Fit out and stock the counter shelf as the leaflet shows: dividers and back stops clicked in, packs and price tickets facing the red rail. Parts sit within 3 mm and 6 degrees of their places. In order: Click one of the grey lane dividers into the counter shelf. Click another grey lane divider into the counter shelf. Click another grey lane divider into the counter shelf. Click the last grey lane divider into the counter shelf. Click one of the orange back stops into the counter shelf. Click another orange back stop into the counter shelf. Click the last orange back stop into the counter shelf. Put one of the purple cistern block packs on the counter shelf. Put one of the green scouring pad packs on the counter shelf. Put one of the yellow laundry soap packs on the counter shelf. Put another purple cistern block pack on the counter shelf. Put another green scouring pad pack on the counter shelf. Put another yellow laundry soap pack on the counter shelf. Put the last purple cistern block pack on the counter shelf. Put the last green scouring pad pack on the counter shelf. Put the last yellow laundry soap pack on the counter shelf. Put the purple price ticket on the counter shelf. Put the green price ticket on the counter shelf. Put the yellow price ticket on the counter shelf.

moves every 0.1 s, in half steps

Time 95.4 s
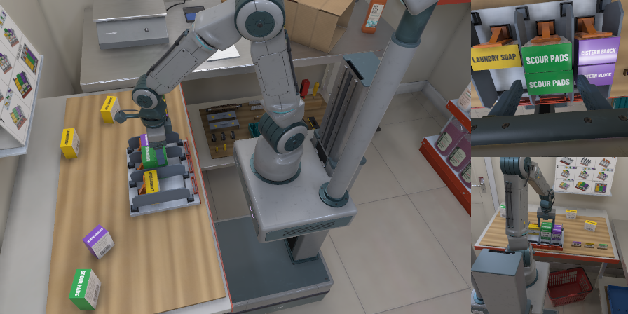C550 R454700426500600500476500597078e518583419

R472434535500482500500
R448442560500470500500
R430466581500460500500
R419490594501452498478
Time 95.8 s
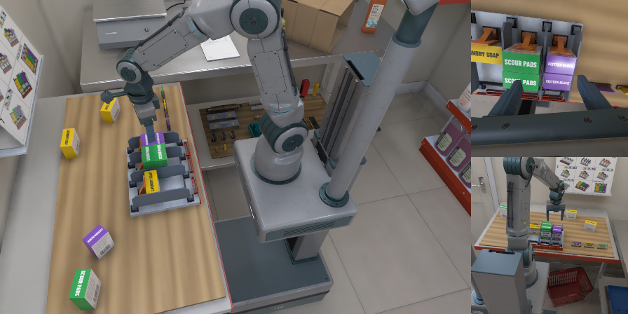C550 R442691440500600500454500589078e516583422

R416502599501448498500
R417508597500446500500
R420514596500444500500
R420518596502444501500
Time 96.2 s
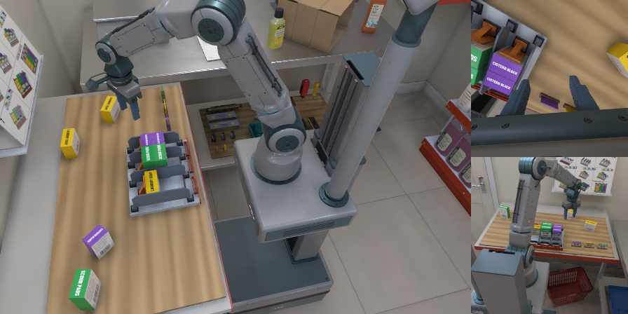C550 R425693460501600500423501564056e497591427

R419522594501446503500
R420526594499446502500
R420532594500446500500
R422538590502450501500
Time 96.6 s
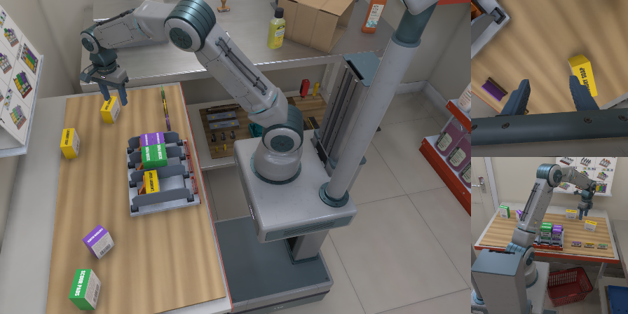C550 R408698479502600500405502531056e481603439

R426542584501456503500e436578557
R443542567501466503500
R463540542501476503500
R480530518502486501500
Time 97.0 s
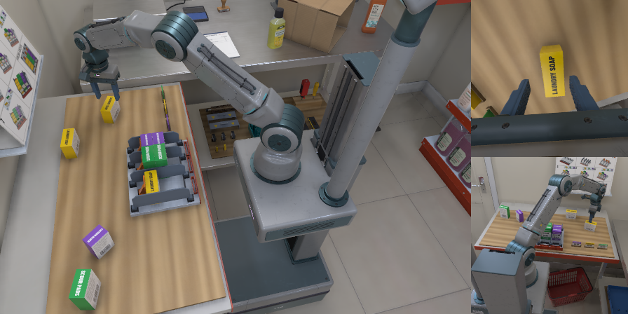C550 R398707492501600500400501509056e470618450

R493514506
R497502501
hold
hold
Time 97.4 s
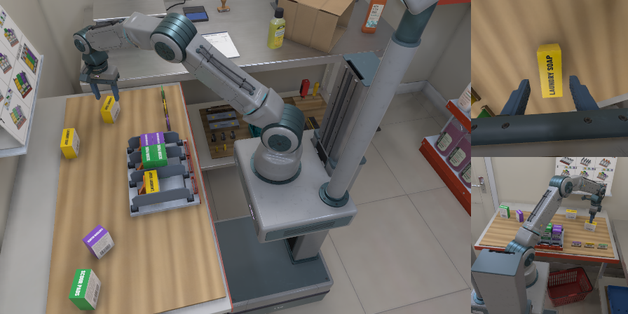C550 R398708492501600501400501508056e469619451

R497516497
R497530497497502501500
R496538499
R499532502
